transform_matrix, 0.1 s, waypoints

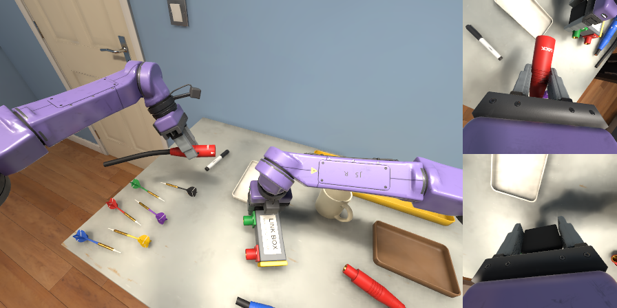R 490 -104 69, 18 0 -98, -2 -100 -1, 68. L 603 96 197, -16 -43 -89, -98 0 18, 34. Base. Camera 179 -2 562, 74 -2 -67, -3 -100 0
right matrix: 0.983 -0.018 0.182 0.490 -0.018 -1.000 0.003 -0.104 0.182 -0.006 -0.983 0.069; gripper: 0.068
left matrix: 0.075 -0.984 -0.162 0.603 -0.905 0.002 -0.426 0.096 0.420 0.178 -0.890 0.197; gripper: 0.034
base: 0.000 0.000 0.000

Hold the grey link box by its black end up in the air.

right matrix: 0.988 -0.017 0.153 0.479 -0.017 -1.000 0.003 -0.104 0.153 -0.006 -0.988 0.047; gripper: 0.058
left matrix: 0.074 -0.984 -0.163 0.602 -0.905 0.003 -0.425 0.096 0.418 0.179 -0.890 0.197; gripper: 0.024
